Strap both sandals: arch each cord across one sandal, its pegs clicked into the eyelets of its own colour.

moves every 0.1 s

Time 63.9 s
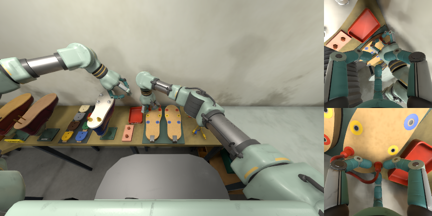C549 R482636366501600504400501500027t500476633i518510632m482510633e538576321 L456596358545588513503484599029t500523632i520488633m480489632e384541297 E500549

R500491496500505501500
R500483495500505502500t500502500
R500472494
R500463494t500502500
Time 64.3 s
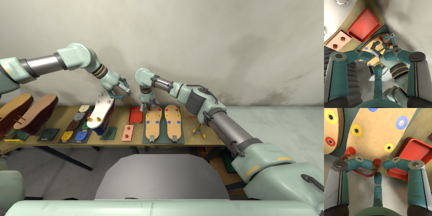C549 R481629364500600504400500505026t500478633i518510632m482510633e539574322 L456596358545588513503484599030t500523632i520488633m480489632e384541297 E500549

R500457496
R505457495 L505497499500498502500
R513460492500498500500 L512495499499493504500
R526469486500496501500 L520492498499489506500
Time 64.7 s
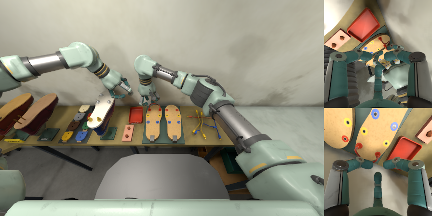C549 R484615363500600504400500504025t500480633i518510632m482510633e543565324 L458595358542590515499484599030t500523632i520488633m480489632e385539298 E500549

R541480479500495501500 L523491498498486508500e522474514
R551491473499495502500 L523491498498485509500e525473515
R555498470499495501500 L521492498498485509500
R555503469499495501500e560510493 L518493498499486508500
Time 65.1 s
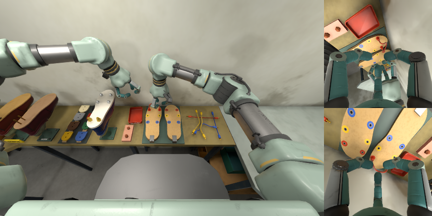C549 R501612354498600505400498497025t500480633i518510632m482510633e564563325 L465593358529594519482486597030t500523632i520488633m480489632e392530302 E500549

R554507469499495501500e558512489 L516494498499486507500
R554509470499495501500e556515485 L515494498499487507500
R554510471499496501500 L515494499498487507500
R554511471499496501500 L515494499498488507500
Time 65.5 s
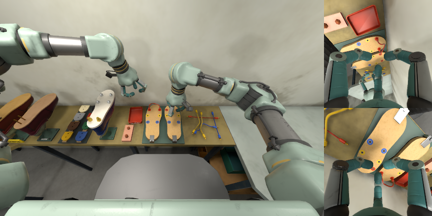C549 R521615343496600504400496492025t500480633i518510632m482510633e586568320 L470591358517596521467486593030t500523632i520488633m480489632e402522306 E500549

R554512471499496501500 L515494499499488507500
R554514471499495501500 L515494498499488507500
R553515471499495501500e550518465 L515494498499488507500
R552517471499495501500e547520461 L515494498498487507500
